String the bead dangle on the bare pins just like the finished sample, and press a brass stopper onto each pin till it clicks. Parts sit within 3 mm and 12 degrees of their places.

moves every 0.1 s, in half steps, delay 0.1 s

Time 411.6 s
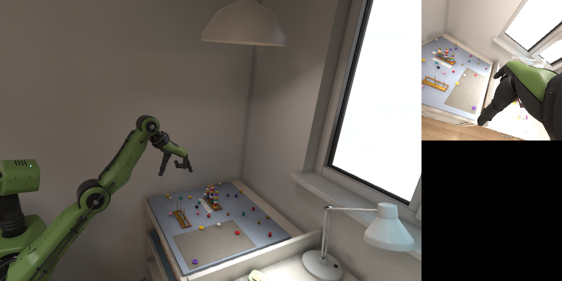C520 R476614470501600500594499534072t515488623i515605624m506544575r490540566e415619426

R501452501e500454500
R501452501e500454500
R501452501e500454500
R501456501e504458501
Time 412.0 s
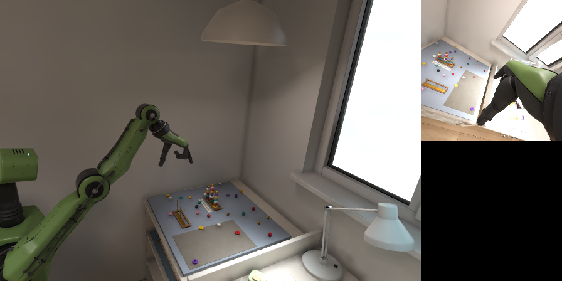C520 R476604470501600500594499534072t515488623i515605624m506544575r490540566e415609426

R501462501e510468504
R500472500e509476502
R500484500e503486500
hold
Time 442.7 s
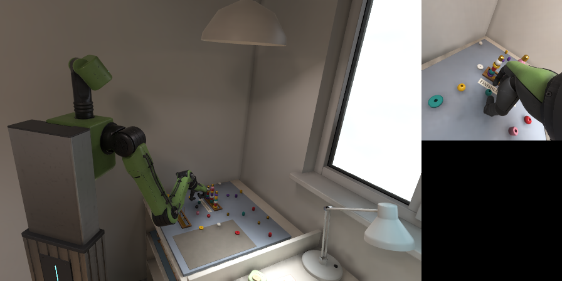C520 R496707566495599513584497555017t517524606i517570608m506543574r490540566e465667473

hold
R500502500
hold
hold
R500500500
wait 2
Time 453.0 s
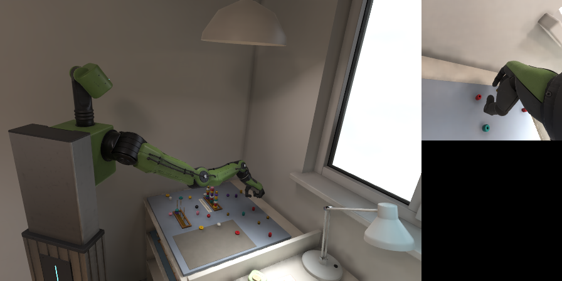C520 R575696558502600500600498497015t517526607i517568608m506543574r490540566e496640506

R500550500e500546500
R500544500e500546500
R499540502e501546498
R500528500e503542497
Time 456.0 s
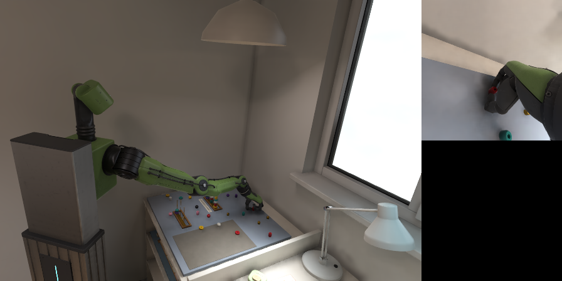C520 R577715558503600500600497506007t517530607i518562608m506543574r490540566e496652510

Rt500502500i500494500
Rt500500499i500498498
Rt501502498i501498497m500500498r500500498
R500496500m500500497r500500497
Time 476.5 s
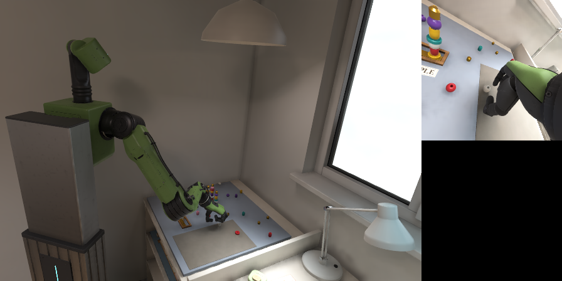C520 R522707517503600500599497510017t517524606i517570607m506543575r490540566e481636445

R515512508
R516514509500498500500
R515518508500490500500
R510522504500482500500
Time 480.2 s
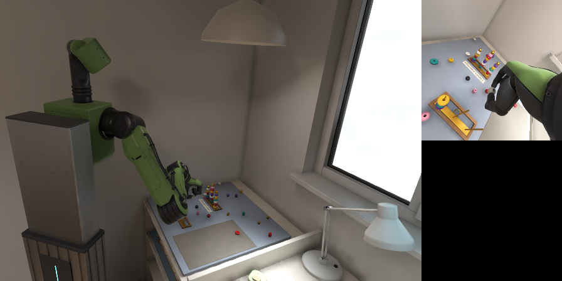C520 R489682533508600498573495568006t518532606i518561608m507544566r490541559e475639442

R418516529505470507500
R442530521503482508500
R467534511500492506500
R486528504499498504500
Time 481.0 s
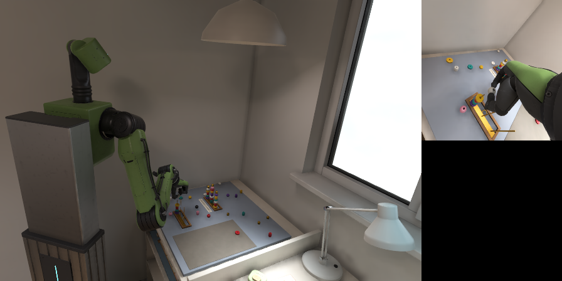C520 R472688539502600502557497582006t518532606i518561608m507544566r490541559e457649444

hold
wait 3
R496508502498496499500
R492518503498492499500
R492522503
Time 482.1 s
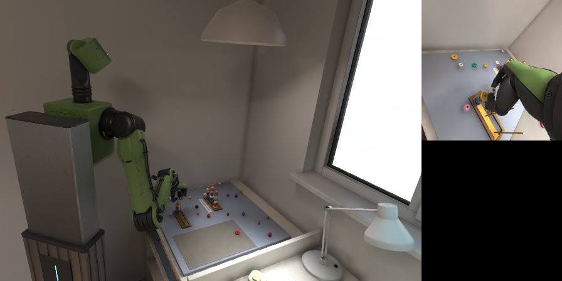C520 R471693540502600502552497585006t518532606i518561608m507544566r490541559e454650444

R500530500500496500500
R500520500
hold
hold
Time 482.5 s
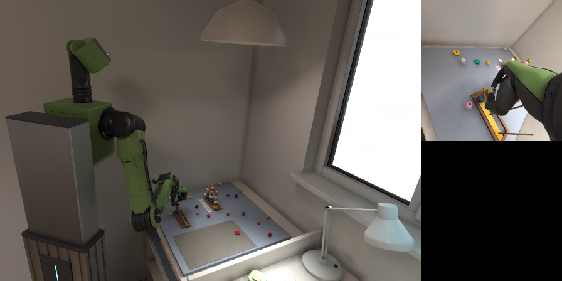C520 R471699540502600502551498586006t518532606i518561608m507544566r490541559e452651444

hold
Rt500501500i500498499
R500498500t500500499i500499500
R500496500t500498500i500501500
R498492499t500497501i500503500
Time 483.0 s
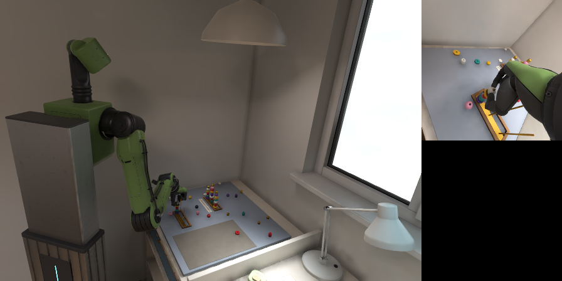C520 R471698540502600502551497586006t518531607i518561608m507544566r490541559e452651444

R498474499500502500500t500496501i500504499
R503452500501504498500t499495500i499506500m500500502r500500502
R513430501502502494500t500498499i499504500m500500505r500499504
R527418502505502488500m500500506r500499505
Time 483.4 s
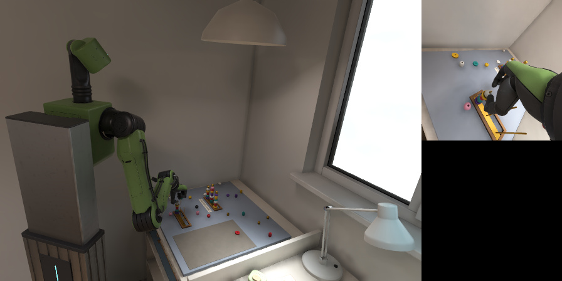C520 R471693540503600502552497585013t517527607i518566608m507544567r490541559e454650444

R557430505500506484500m500500505r500499504
R584454507496514483500r500500503
R601482509495522485500
R607500509494528489500
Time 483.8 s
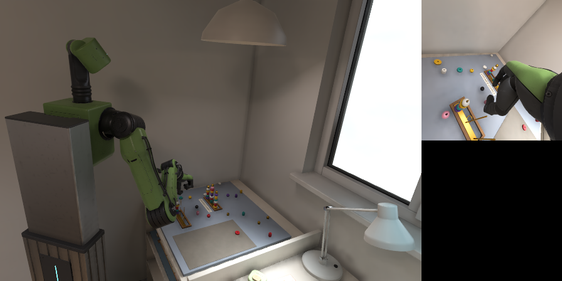C520 R482679540513599502555491583015t517526606i517568608m507543573r490540565e468645446

R608514507495532493500m500500501
R607522506497534495500
R607530506497534497500
R607534506498536499500
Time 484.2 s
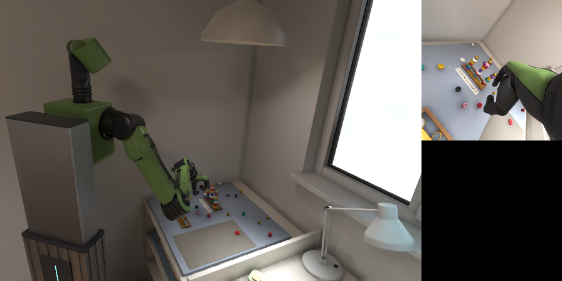C520 R504682542518598495572490569014t517526606i517568608m507543574r490540566e479640452

R604538506502536501500
R601540506503538503500
R595540504502536504500
R590538504503536505500
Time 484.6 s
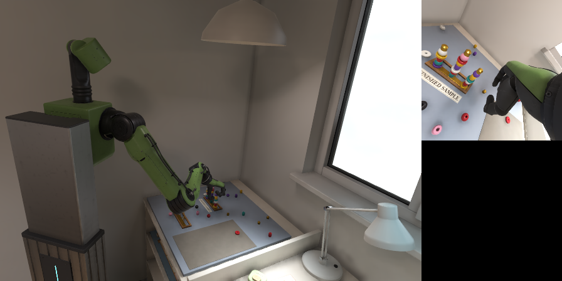C520 R525690543515599491587491548015t517526606i517568608m507543574r490540566e482640462

R584538502506534505500
R578536502506532505500
R571534501506528505500
R564532503509526505500
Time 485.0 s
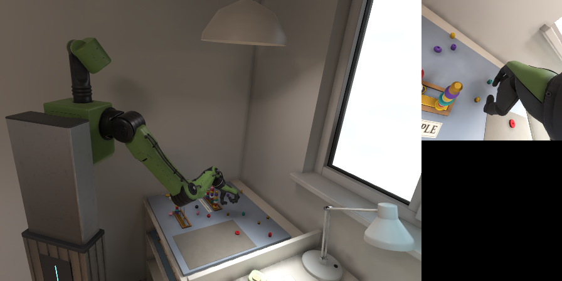C520 R542699544508599491597494525015t517526606i517568608m507543574r490540566e484640475

R557532502510522504500
R552528501510520504500
R538520499509514502500
R525512498507508501500
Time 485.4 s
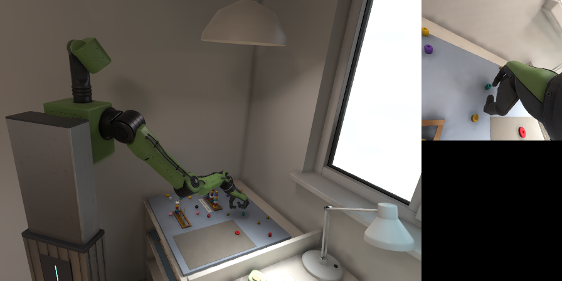C520 R554706545503600496600497508015t517526606i517568608m507543574r490540566e485638487

R514506499
R507502498503500500500
R501500498501500498500
hold
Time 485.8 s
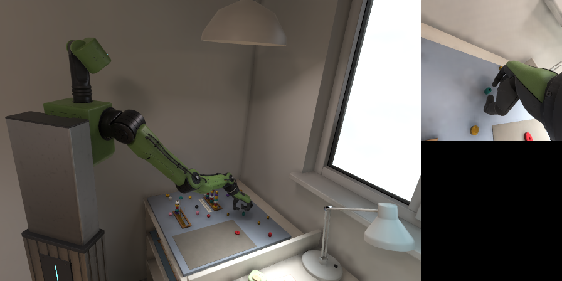C520 R558708545502600500600498504015t517526606i517568608m507543574r490540566e486636491

hold
hold
hold
R507506501500498500500
R513512501500496500500
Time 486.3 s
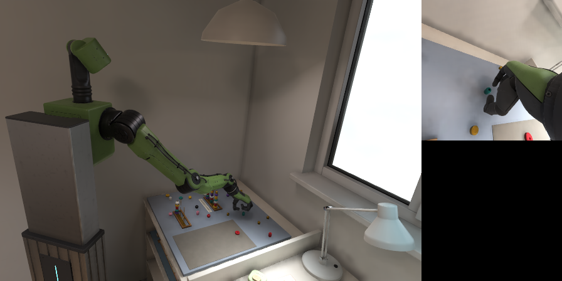C520 R558708545503600500600497504015t517526606i517568608m507543574r490540566e486636490

R514520502500492500500
R511526502500490500500
R509526502500488500500
R503522500500490500500
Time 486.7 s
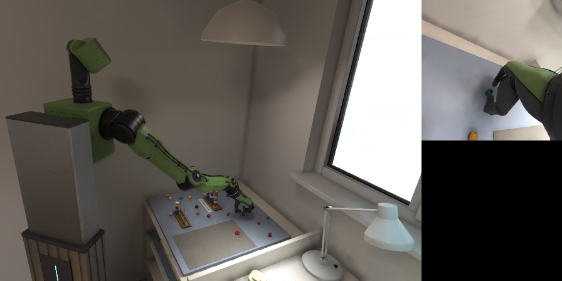C520 R561711545502600500600498509015t517526606i517568608m507543574r490540566e486635495

R500514500500494500500
R500506500
R500502500
hold
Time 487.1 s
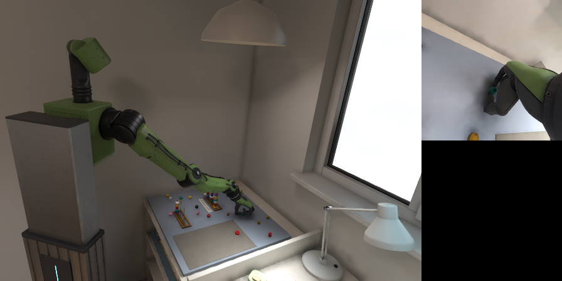C520 R561715545502600500599498514015t517526606i517568608m507543574r490540566e486633498

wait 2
Rt500505500i501494500
hold
Ri501494500
Rt500502500i500494500
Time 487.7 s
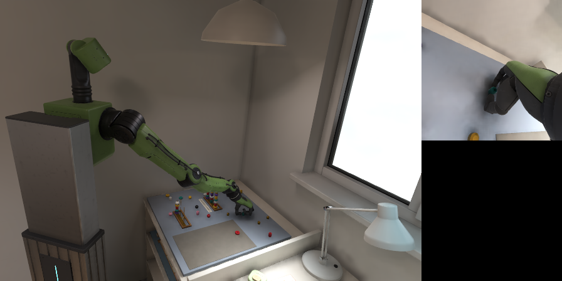C520 R561715545502600500599498514009t518530606i518563608m507543574r490540566e486633498

Ri500495500
Rt500502500i500494500
Rt500500499i500498498
Rt500502498i500498497m500500497r500500498
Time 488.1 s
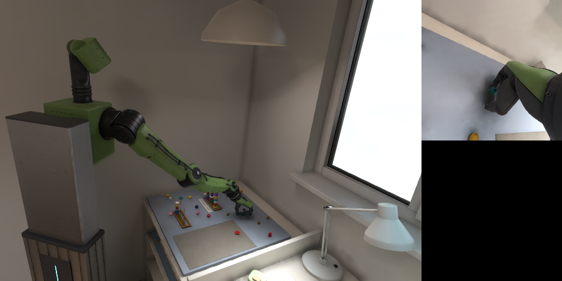C520 R561715545502600500599498514005t517531607i518558609m507543574r490540566e486633498

R500494500r500500497
R500484500500506500500t501504499i501496499m500500497
R497468500498508499500m500500497r500500497
R493454502497508497500
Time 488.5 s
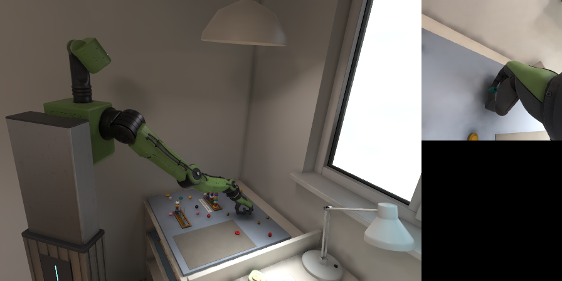C520 R562714545503600500599497512004t518532606i518558608m507543571r490541563e486634497

R482454505495500496500t500502499m500500497r500500497
R469462508497490495500
R455472509498482493500
R445476508498478493500m500501498r500501499
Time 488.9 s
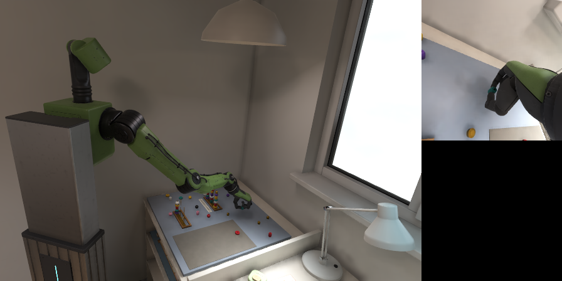C520 R558705546506600498599495512003t518533606i519558609m507544568r490541560e486636488

R434478506498474493500
R424480505498474496500
R415482500500474497500
R408480496498474499500
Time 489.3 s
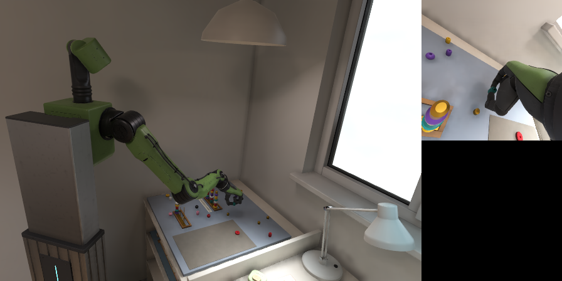C520 R545700547511599498595490529004t518533606i519558609m507544566r490541559e484640475

R402480491500476500500
R399478488499476502500
R395478483500476503500
R395478480499478504500
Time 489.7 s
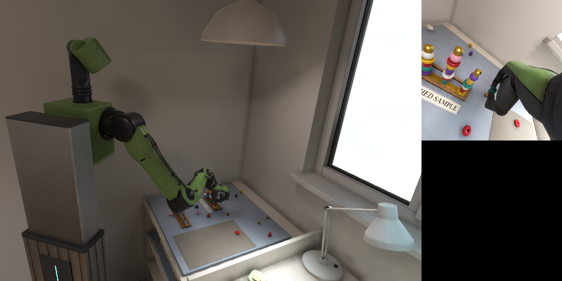C520 R526695545512599499588489546004t518533606i519558609m507544566r490541559e481641461

R398476474499480504500
R398474471500480506500
R400472468500480506500
R403470465499482507500
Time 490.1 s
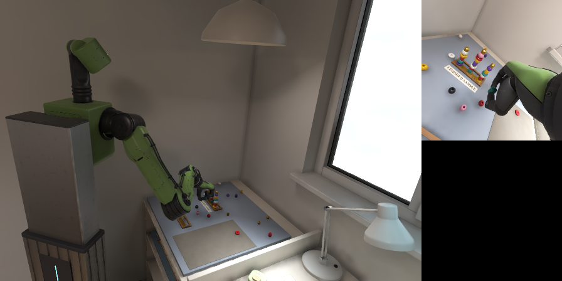C520 R505689540510600501581492559004t518533606i519558609m507544566r490541559e478640450

R406466465499484507500
R408466462501484508500
R423470467499486507500
R444478472500490506500
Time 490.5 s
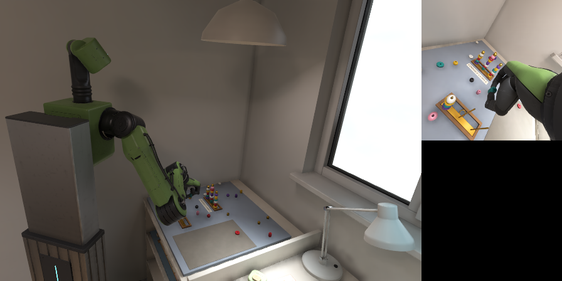C520 R486682532505600502573495568004t518533606i519558609m507544566r490541559e475638440

R466488484
R481494491500498503500
R490498496499498502500
hold
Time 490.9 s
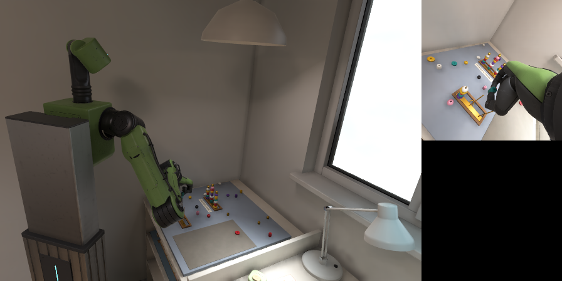C520 R478678528502600502570497572004t518533606i519558609m507544566r490541559e473636436

hold
hold
hold
hold
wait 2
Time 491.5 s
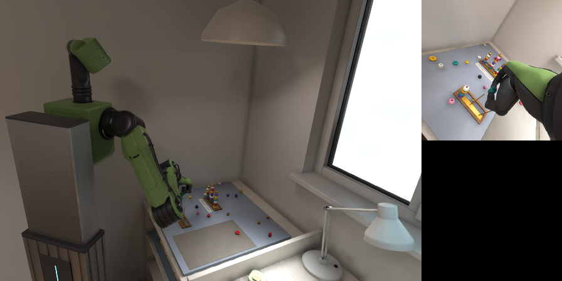C520 R477678528502600502569497572004t518533606i519558609m507544566r490541559e473637435

R497504503501492498500
R496508505503486497500
R496514505501482496500
R496520505501482496500
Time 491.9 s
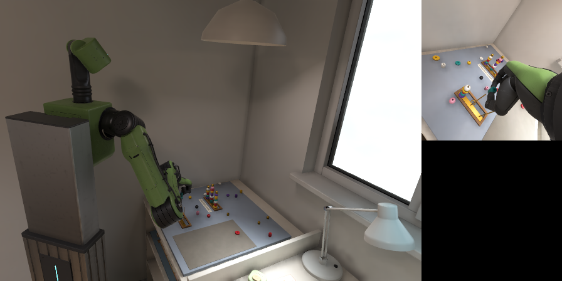C520 R477680528503600503565496576004t518533606i519558609m507544566r490541559e473636435

R496522505501486498500
R499524502500490500500
R498532499500492500500
R498544499500490500500
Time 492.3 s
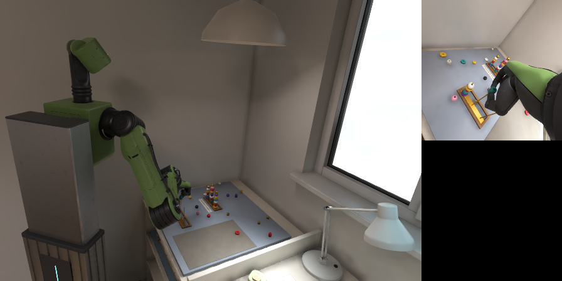C520 R476684529505600503557495582004t518533606i519558609m507544566r490541559e471636433

R500552500500490500500
R500554500500490500500
R499552502500492500500
R499546502500494500500t499501499i501495497
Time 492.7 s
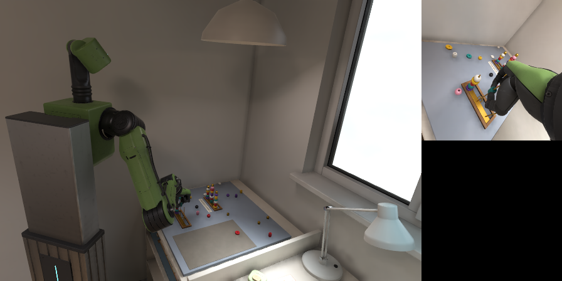C520 R476695529504600503551495586004t518533606i519558609m507544566r490541559e466639432

R499528502
R500510500
hold
hold
R500498500i500496498
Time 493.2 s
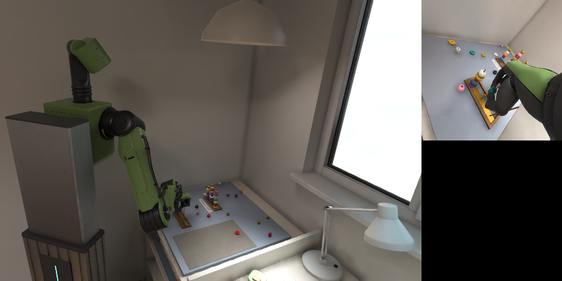C520 R476700529504600504549495587004t518533606i519558608m507544566r490541559e462641432

R500496500t500501500i500499500
R500496500t500499500i500501500
R500492500t500497500i500502500
R500474500500502500500t500496501i500503499
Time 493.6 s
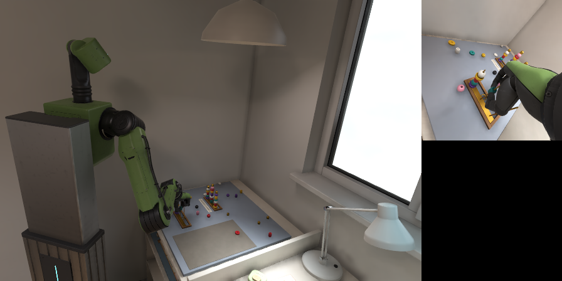C520 R476700529504600504549495587005t518532607i519559609m507544566r490541559e462641432

R500452500500506500500t500495501i500504500
R500432500500512500500t499493501i499509500m500499504r500499503
R503424500500514500500t500496499i499508499m500499505r500499505
R524438506498516496500t500498499i499505499m500500506r500499505
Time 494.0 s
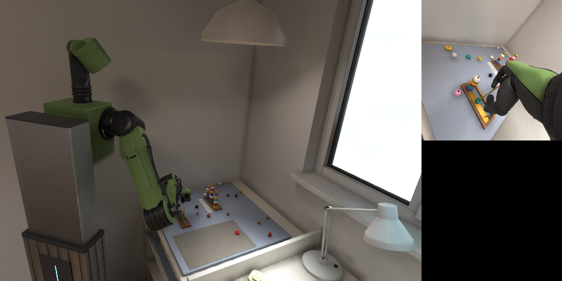C520 R476691529504600504553495584013t517526608i518565609m507544567r490541559e467638432

R552462511498518493500t500500499r500500504
R576504516500522494500m499500503
R589538520500526497500
R592560520500530500500r500500501
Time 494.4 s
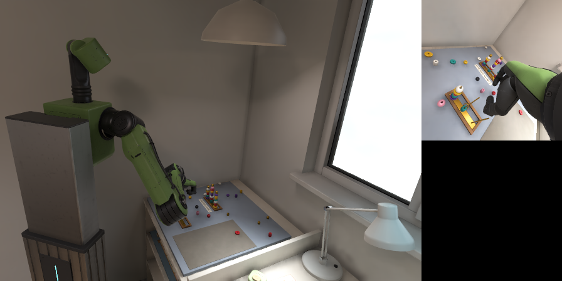C520 R486683531508600503564493577018t517524606i517569608m506544573r490540565e477634436

R588566518500532503500
R582572516503532505500
R573574514502530507500
R553562509502522507500
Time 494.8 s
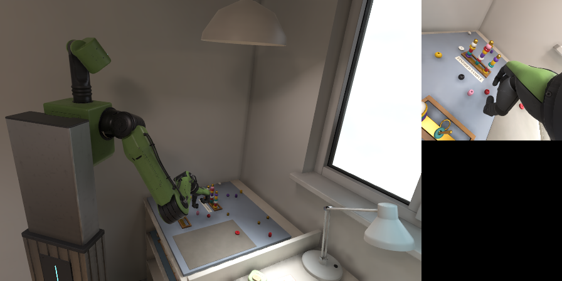C520 R503697534506600501579494561017t517524606i517569608m506544574r490540566e476639445

R530544505502514504500
R514524502500506503500
R504512501
R502504501500502500500
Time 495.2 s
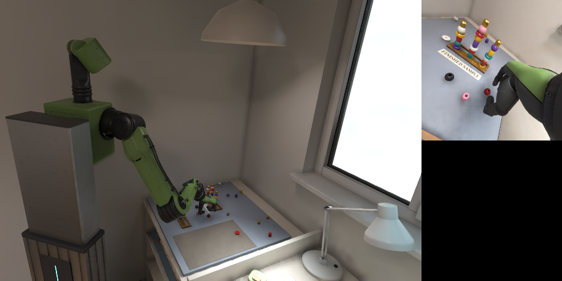C520 R511707536503600501586497551017t517524606i517569608m506544574r490540566e474643451

hold
hold
hold
hold
R504506501
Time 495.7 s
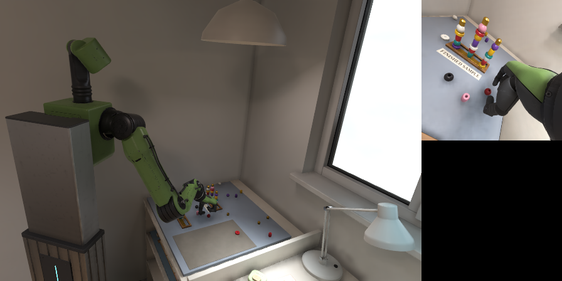C520 R511708536502600501586497550017t517524606i517569608m506544574r490540566e474643451

R509514505500498500500
R510522506
R510524506500496500500
R507524504500494500500
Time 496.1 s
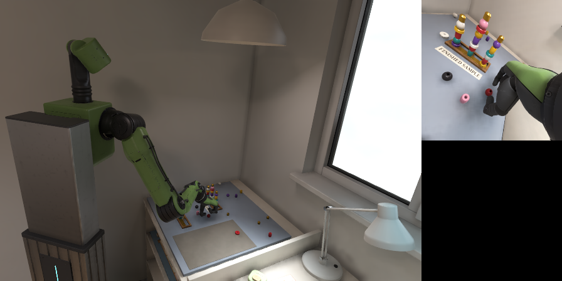C520 R513711537502600501586498551017t517524606i517569608m506544574r490540566e473644453

R503522503500494500500
R502514501
R500506500500498500500
R500502500
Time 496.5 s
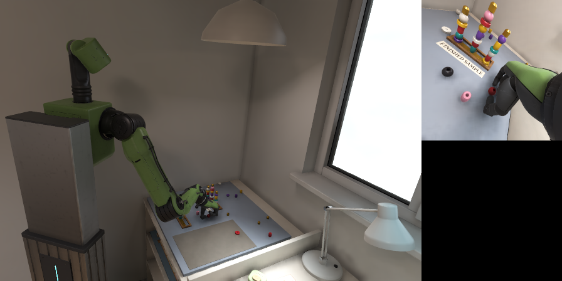C520 R513715537502600501584498554017t517524606i517569608m506544574r490540566e472645455

hold
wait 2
Rt500505500i500495500
hold
Ri500495500
